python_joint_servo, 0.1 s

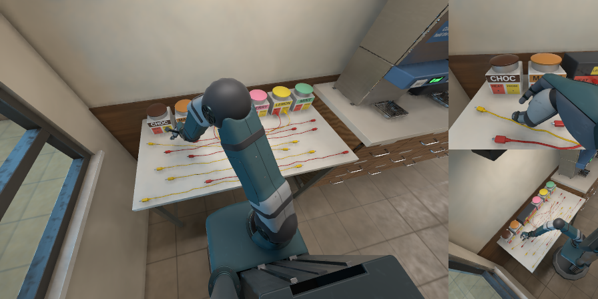R joints -28 33 115 -20 59, 590 321 109, 15 66 -74, 96 -26 -4, 11, tips 15 28 125, 16 66 126, 6 44 74. Torso joints 612. Base. Head -12 55. Camera 11 158 733, 56 -12 -82, -21 -98 0
arm.servo_j([-0.485, 0.579, 2.003, -0.349, 1.024])
arm.gripper.move(0.011)
arm.move_thumb(0.015, 0.028, 0.125)
arm.move_index(0.016, 0.066, 0.126)
arm.move_middle(0.006, 0.044, 0.074)
torso.move(0.612)
base.move(0.000, 0.000, 0.000)
head.move(-0.211, 0.959)

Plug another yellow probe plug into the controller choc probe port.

arm.servo_j([-0.523, 0.680, 1.864, -0.310, 1.021])
arm.move_thumb(0.015, 0.029, 0.125)
arm.move_index(0.016, 0.065, 0.126)
base.move(0.000, 0.000, 0.001)
head.move(-0.208, 0.957)
